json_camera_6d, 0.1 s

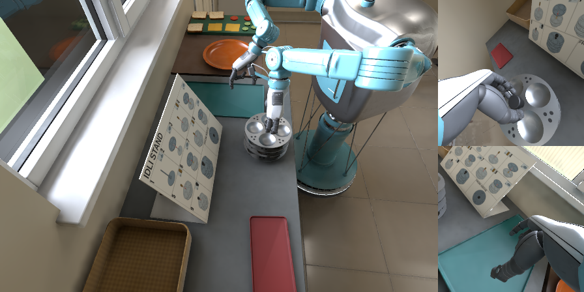R 98 -263 1076, 6 73 69, -98 19 -11, 52, tips 18 -4 123, 21 93 125, 6 34 76. L 176 -81 882, 4 44 90, 0 -90 44, 38, tips 16 -20 124, 24 -73 125, 6 -73 126. Base. Camera 810, -3 -60 -80
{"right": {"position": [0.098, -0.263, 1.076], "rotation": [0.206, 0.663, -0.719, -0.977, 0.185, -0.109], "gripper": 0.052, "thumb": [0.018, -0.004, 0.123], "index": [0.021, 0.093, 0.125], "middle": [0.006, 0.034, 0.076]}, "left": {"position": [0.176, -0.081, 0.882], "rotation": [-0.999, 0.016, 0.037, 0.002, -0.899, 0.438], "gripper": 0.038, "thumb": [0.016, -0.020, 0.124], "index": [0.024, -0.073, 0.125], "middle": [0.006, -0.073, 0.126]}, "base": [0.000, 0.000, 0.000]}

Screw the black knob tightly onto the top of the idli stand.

{"right": {"position": [0.098, -0.263, 1.076], "rotation": [0.206, 0.663, -0.719, -0.977, 0.185, -0.109], "gripper": 0.051, "thumb": [0.018, -0.003, 0.123], "index": [0.021, 0.093, 0.125], "middle": [0.006, 0.034, 0.075]}, "left": {"position": [0.176, -0.080, 0.882], "rotation": [-0.999, 0.015, 0.038, 0.003, -0.899, 0.438], "gripper": 0.029, "thumb": [0.015, -0.025, 0.124], "index": [0.024, -0.068, 0.125], "middle": [0.006, -0.067, 0.126]}, "base": [0.000, 0.000, 0.000]}
